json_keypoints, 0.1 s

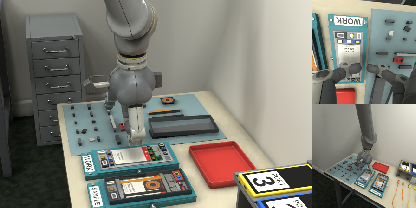R 491 -289 44, 1 7 -100, 19 98 7, 11, tips 0 -18 158, 30 125 157, 0 16 160, -30 125 157. Base. Camera 130 -1182 590, 38 81 -44, 91 -42 1
{"arm": {"points": [489.1, -297.7, 164.0, 487.8, -304.5, 43.2, 493.6, -274.2, 45.4], "thumb": [0.0, -18.1, 157.8], "index": [30.3, 125.0, 156.7], "middle": [0.0, 16.2, 159.9], "ring": [-30.3, 124.7, 157.0]}, "base": [0.0, 0.0, 0.000]}

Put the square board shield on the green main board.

{"arm": {"points": [461.6, -258.3, 164.0, 459.8, -266.8, 43.3, 465.7, -236.2, 45.1], "thumb": [0.0, -18.4, 157.9], "index": [30.3, 124.9, 156.8], "middle": [0.0, 16.7, 160.3], "ring": [-30.3, 124.8, 157.3]}, "base": [-0.1, 0.0, 0.000]}
